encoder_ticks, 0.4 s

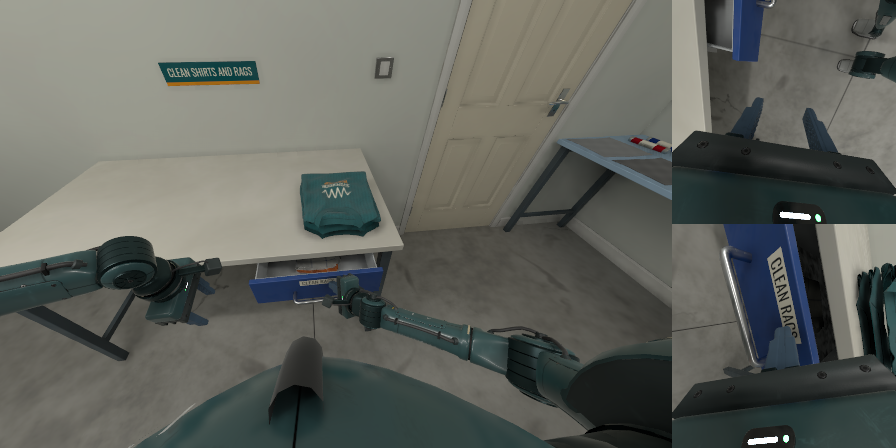R joints 25 26 -68 83 -18 -29 -9, 505 -48 744, 74 38 -55, 60 -2 80, 0. L joints 83 67 -105 125 69 -65 -29, 384 249 912, 17 -9 -98, -98 1 -17, 56. Torso joints 448. Base. Head -7 43. Camera 111 -10 1381, 73 -9 -68, -12 -99 0
2333,2345,1274,2993,1842,1720,1951,0,2996,2811,856,3466,2834,1308,1718,56,448,0,0,2048,1970,2537

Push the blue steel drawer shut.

2344,2307,1303,2919,1793,1766,1960,0,2996,2811,856,3466,2834,1308,1718,56,448,0,0,2048,1969,2536
